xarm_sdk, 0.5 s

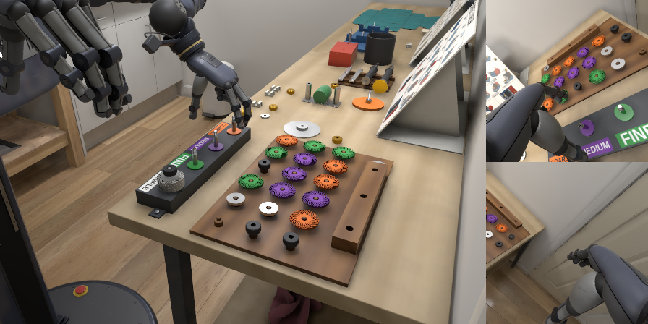R 439 -278 332, 0 0 -100, 100 0 0, 96, tips 15 -12 123, 21 106 124, 4 106 125, -13 107 122, -28 104 102. L 432 168 102, 0 0 -100, -100 7 0, 96, tips 15 10 124, 24 -102 125, 6 -103 126, -10 -40 66, -22 -39 60. Base. Camera 703 -587 472, -24 83 -51, 96 27 -1
right.set_servo_cartesian([439.4, -277.5, 331.5, -180.0, 0.0, 90.0])
right.set_gripper_position(850)
right.move_thumb(14.9, -12.0, 123.1)
right.move_index(21.1, 105.6, 124.2)
right.move_middle(3.9, 106.3, 125.3)
right.move_ring(-12.5, 106.7, 121.6)
right.move_little(-28.1, 104.4, 102.2)
left.set_servo_cartesian([431.8, 168.5, 101.8, 179.9, 0.1, -94.1])
left.set_gripper_position(850)
left.move_thumb(15.3, 9.8, 123.6)
left.move_index(23.8, -102.1, 125.3)
left.move_middle(5.8, -103.5, 125.5)
left.move_ring(-10.3, -40.2, 65.7)
left.move_little(-21.7, -38.9, 59.9)
base.move(0.0, 0.0, 0.0)

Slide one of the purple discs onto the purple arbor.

right.set_servo_cartesian([439.7, -277.6, 331.3, -180.0, 0.0, 90.0])
left.set_servo_cartesian([504.7, 149.2, 100.2, 179.9, -0.1, -112.5])
left.set_gripper_position(580)
left.move_thumb(15.0, -6.9, 124.5)
left.move_index(23.8, -85.8, 125.4)
left.move_middle(6.8, -86.6, 125.5)
left.move_ring(-10.3, -40.1, 65.7)
left.move_little(-21.4, -38.9, 59.9)
base.move(0.1, 0.0, 0.0)
